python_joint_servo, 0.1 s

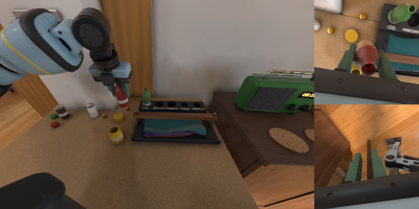R joints 141 111 -82 144 -76 105 -56, 268 -429 62, 1 0 -100, -100 -1 -1, 20. L joints 147 56 -84 113 94 -101 72, 519 290 157, 25 8 -97, 28 -96 0, 41. Torso joints 221. Base. Head 22 38. Camera 250 32 372, 73 29 -62, 37 -93 0
right.servo_j([2.454, 1.932, -1.426, 2.513, -1.331, 1.830, -0.971])
right.gripper.move(0.020)
left.servo_j([2.566, 0.984, -1.474, 1.969, 1.636, -1.769, 1.259])
left.gripper.move(0.041)
torso.move(0.221)
base.move(0.000, 0.000, 0.000)
head.move(0.382, 0.663)

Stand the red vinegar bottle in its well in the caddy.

right.servo_j([2.454, 1.933, -1.426, 2.513, -1.331, 1.829, -0.971])
left.servo_j([2.549, 0.891, -1.473, 1.889, 1.617, -1.756, 1.244])
left.gripper.move(0.035)
